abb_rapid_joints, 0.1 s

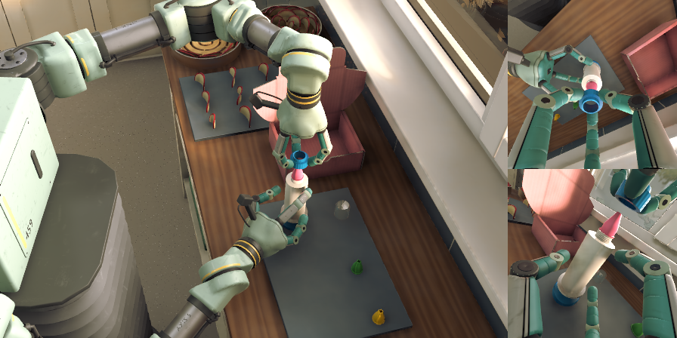R joints 27 4 -48 93 -150 25 -108, 545 178 862, 57 82 -6, 82 -57 0, 76, tips 0 -46 147, 39 23 147, -40 23 147. L joints 94 35 -83 88 -131 124 110, 547 202 973, 0 0 -100, -17 99 0, 29, tips 0 19 146, 20 -12 146, -22 -13 146. Torso joints 312. Base. Camera 474 -612 1839, -1 67 -74, 100 2 1
T_ROB_R: MoveAbsJ [27.1,4.1,-47.6,92.7,-150.2,24.5,-108.5], vmax, fine, tool0;
T_ROB_R: g_MoveTo 75.9;
T_ROB_R: Set_thumb [0.0,-46.3,146.7];
T_ROB_R: Set_index [39.5,23.2,146.8];
T_ROB_R: Set_middle [-39.5,23.1,146.6];
T_ROB_L: MoveAbsJ [94.1,35.2,-82.5,88.2,-130.7,124.1,109.9], vmax, fine, tool0;
T_ROB_L: g_MoveTo 29.2;
T_ROB_L: Set_thumb [0.0,19.3,145.8];
T_ROB_L: Set_index [19.7,-12.3,145.8];
T_ROB_L: Set_middle [-21.9,-12.5,145.8];
Set_torso [312.2];
Set_base [0.0,0.0,0.0];

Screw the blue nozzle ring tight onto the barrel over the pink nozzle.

T_ROB_R: MoveAbsJ [28.6,2.4,-48.0,89.5,-149.8,23.6,-108.6], vmax, fine, tool0;
T_ROB_R: g_MoveTo 76.2;
T_ROB_R: Set_thumb [0.0,-47.0,146.7];
T_ROB_R: Set_index [39.7,23.5,146.8];
T_ROB_R: Set_middle [-39.8,23.4,146.7];
T_ROB_L: MoveAbsJ [94.1,35.1,-82.5,88.2,-130.7,124.1,110.0], vmax, fine, tool0;
T_ROB_L: g_MoveTo 14.2;
T_ROB_L: Set_thumb [0.0,4.6,138.9];
T_ROB_L: Set_index [-0.5,-2.6,135.0];
T_ROB_L: Set_middle [-1.9,-1.2,135.4];
Set_base [-0.1,0.1,0.0];
